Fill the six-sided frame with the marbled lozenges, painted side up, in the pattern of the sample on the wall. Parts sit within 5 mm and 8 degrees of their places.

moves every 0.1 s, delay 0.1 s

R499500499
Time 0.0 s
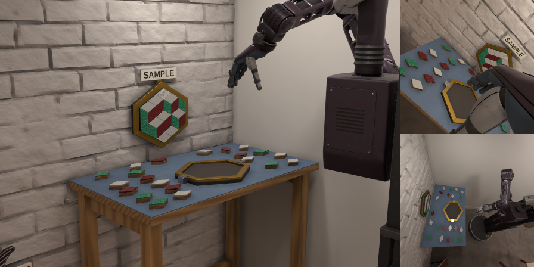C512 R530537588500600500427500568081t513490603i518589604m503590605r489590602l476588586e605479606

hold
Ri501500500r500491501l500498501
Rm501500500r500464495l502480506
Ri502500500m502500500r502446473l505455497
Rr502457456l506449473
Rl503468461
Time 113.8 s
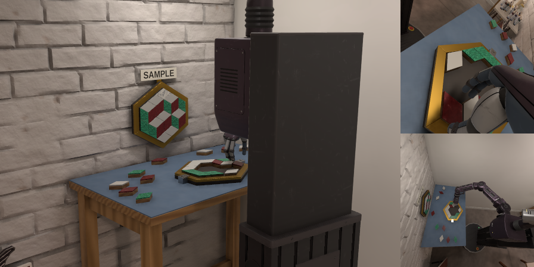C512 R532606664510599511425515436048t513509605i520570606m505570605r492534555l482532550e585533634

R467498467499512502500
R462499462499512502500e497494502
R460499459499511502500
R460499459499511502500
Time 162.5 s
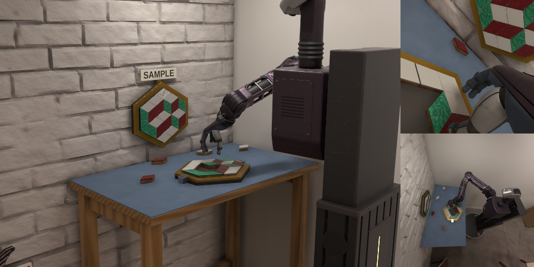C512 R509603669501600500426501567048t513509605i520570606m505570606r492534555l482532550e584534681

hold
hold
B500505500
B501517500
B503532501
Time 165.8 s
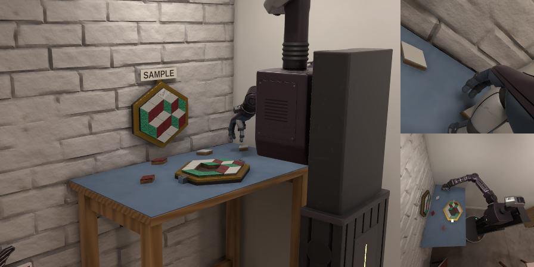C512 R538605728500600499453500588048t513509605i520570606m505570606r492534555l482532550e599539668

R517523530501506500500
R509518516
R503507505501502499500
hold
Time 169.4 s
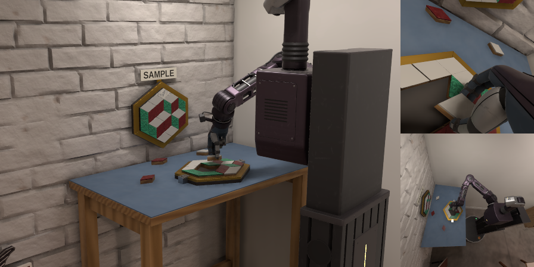C512 R511605656505598481475520595032t513515605i520560605m505560606r491534550l482534545e571528668

R493505482
hold
hold
hold
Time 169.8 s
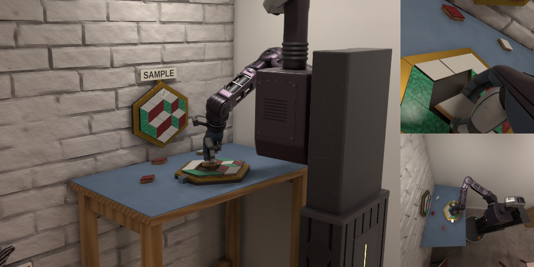C512 R508607648505597478478522595032t513515605i520560605m505560606r491534550l482534545e562527666

hold
R500510500498499499500
R500520501497498499500
R501518501
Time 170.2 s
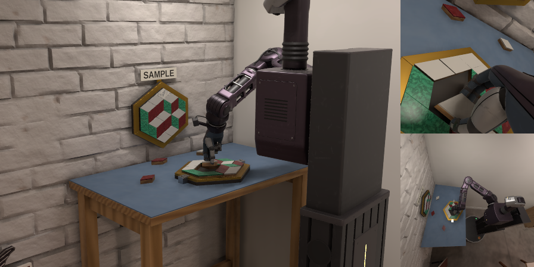C512 R508608648505597477478524595032t513515605i520560605m505560606r491534550l482534545e562528666

R501509500499500500500
R501502499
hold
hold
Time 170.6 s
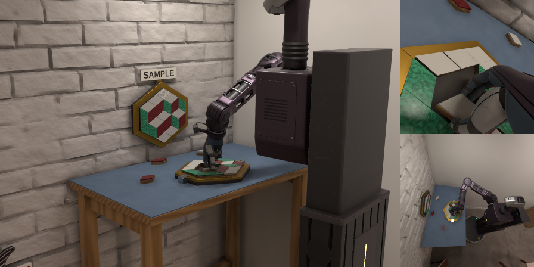C512 R508613648506597475477526594032t513515605i520560605m505560606r491534550l482534545e562531667

R500500499
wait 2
Rt500505500m500497499r500501499
Rt500502500i500499500m500499500r500500499
Rt500499500i500501500m500501500r500499500
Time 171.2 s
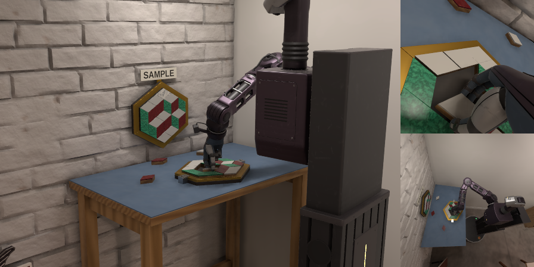C512 R508613648506597475477526594032t513515605i520560605m505560606r491535550l482534545e562531667

Rt500497500i500504500m500504500r500500501
Rt500495500i500506500m500505500
Rt500492500i500509500m500509500r500500502l500500501
Rt500494500i500506500r500499502l500500502
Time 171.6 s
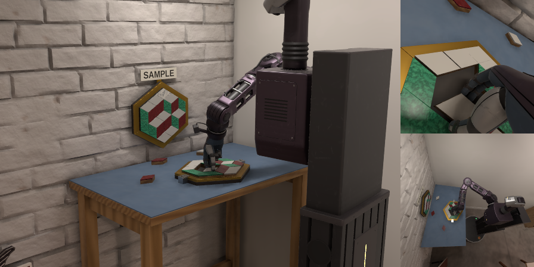C512 R508613648506597475477526594041t513511605i520565606m505564606r492534551l482534545e562531667

Rt500499500r500499503l500500503
R500500498
R501500494m500501499r500500502
R502499489l500500501
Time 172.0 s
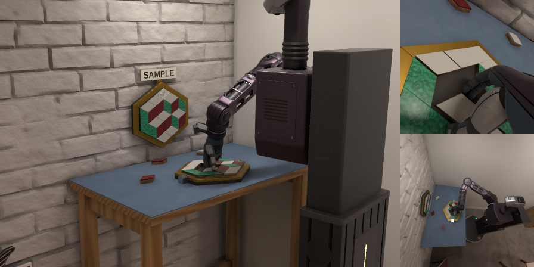C512 R508613648506597475477526594049t513508605i520569606m505570606r492533554l482533548e562531667

R502499489r500500501
R501500493
R500499499
R499495504500499500500l501500501
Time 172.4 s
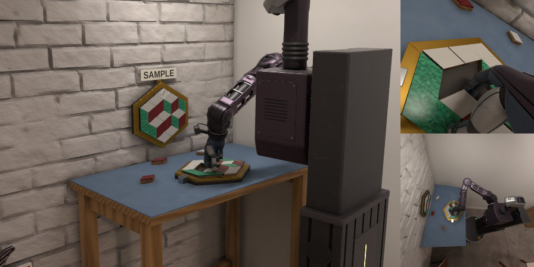C512 R509613645506597475477526594048t513509605i520570606m505570605r492533555l482533549e561531666

R499483503502496500500e505487499
R498474501503493501500e507480498
R492478506505488502500l500499500
R483490514506485502500
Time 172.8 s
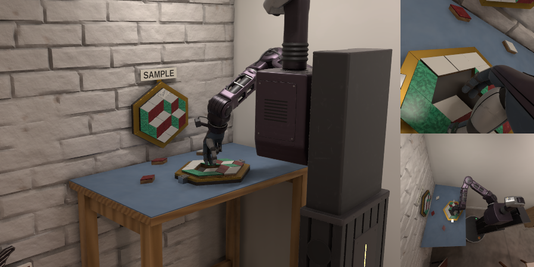C512 R508606646507597478470523593048t513509605i520570606m505570605r492533555l482533550e563527666

R474498523507483502500
R466500528507482502500r500501501
R464500531508482502500
R463499532508482502500e492510500
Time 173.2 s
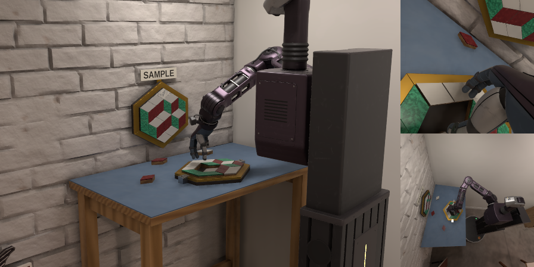C512 R497605657508599489448514584048t513509605i520570606m505570605r492534555l482532550e562526666

R463499532507483503500
R463500533507483503500
R464500533508483503500
R463499533508482503500e484508495
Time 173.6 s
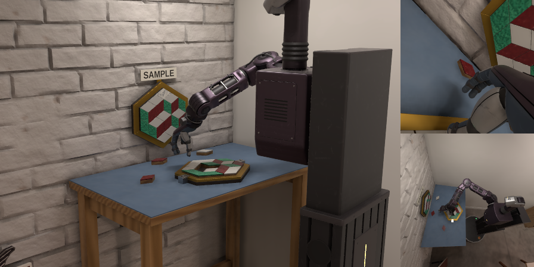C512 R482605671507600501428504569048t513509605i520570606m505570605r492534556l482532550e557530665

R463499532508482503500
R465501530508482503500e483517494
R473514523508483503500e486525495
R483525515507484503500e490527497
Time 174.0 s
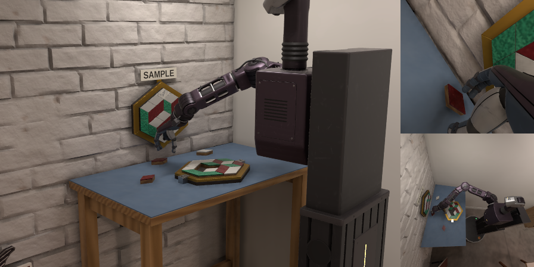C512 R467606685502599513413495549048t513509605i520570606m505570605r492534556l482532550e549535663

R491520507505489502500
R497508502
hold
hold
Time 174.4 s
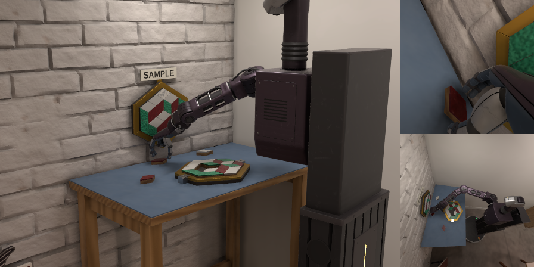C512 R464612688498598518408491537048t513509605i520570606m505570605r492534556l482532550e546542661

hold
R498502500
R497505501499501500500
R496509501
R496511502
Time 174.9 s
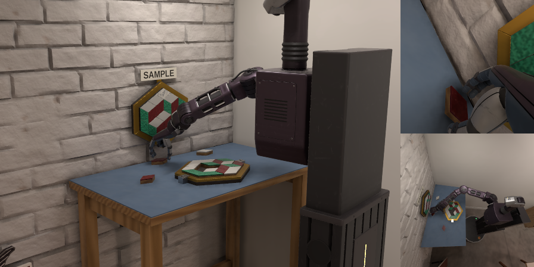C512 R463614688498598518408491538048t513509605i520570606m505570605r492534556l482532550e545543661

R498507501
hold
R500499499
hold
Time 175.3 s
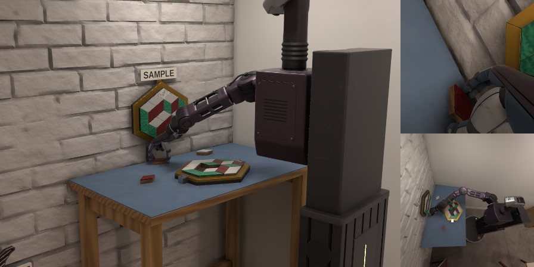C512 R462617689498598517408491538048t513509605i520570606m505570605r492534556l482532550e544546660

hold
R500500499500499500500t500504500i500495500m500495501
R500501499
Rt500504500i500495500m500495500
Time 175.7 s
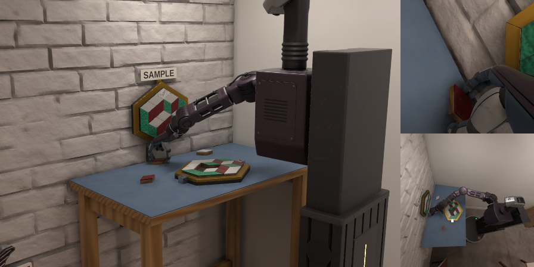C512 R462617689498598517408491538047t513509605i520569606m505569605r492534556l482532550e544546660

R500499499501500500500t500504500i500494500m500494500
Rt500504500i500494500m500494500
Rt500504500i500494500m500495500
Rt500501500i500494500m500494500
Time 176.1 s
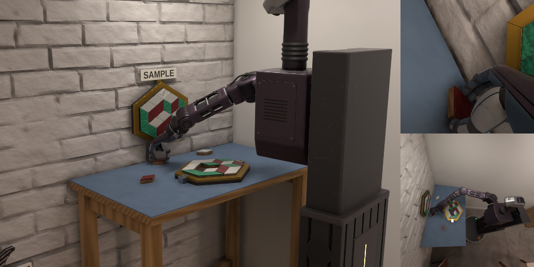C512 R462617689498598518408491537035t513514605i520561606m505562606r492534556l482532550e544546660

R501498498500499500500t500504499i499498499m500498499r500500499
R503489496500496501500t500508499i499497499m500498499r500500497l500501498
R505478494500492502500i499499499l501500498
R508471492499488503500t500509499i500497500m500497499l501500498
